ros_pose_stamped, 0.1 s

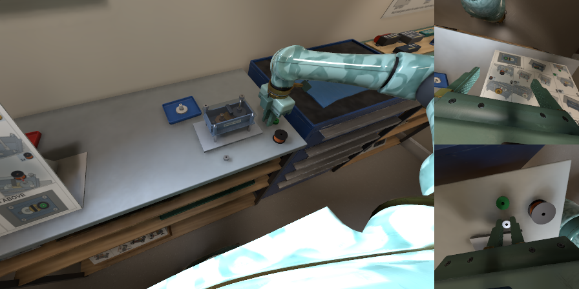R 481 -341 847, 0 0 -100, -100 -6 0, 16. L 402 337 1106, 0 -1 -100, 1 100 -1, 110. Base. Head -21 55. Camera 169 -26 1278, 53 -20 -82, -36 -93 0
right_pose: {position: {x: 0.4812, y: -0.3407, z: 0.8467}, orientation: {x: 0.729, y: -0.685, z: -0.001, w: 0.000}}
right_gripper: {position: 0.0158}
left_pose: {position: {x: 0.4020, y: 0.3367, z: 1.1057}, orientation: {x: 0.004, y: 1.000, z: -0.004, w: 0.000}}
left_gripper: {position: 0.1100}
base: {forward: 0.0000, left: 0.0000, turn_left: 0.000}
head: {pan: -0.367, tilt: 0.963}

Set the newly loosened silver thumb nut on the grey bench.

right_pose: {position: {x: 0.4811, y: -0.3405, z: 0.8329}, orientation: {x: 0.718, y: -0.696, z: 0.002, w: -0.001}}
right_gripper: {position: 0.0095}
left_pose: {position: {x: 0.4021, y: 0.3368, z: 1.1056}, orientation: {x: 0.004, y: 1.000, z: -0.004, w: 0.000}}
base: {forward: 0.0002, left: 0.0002, turn_left: 0.000}
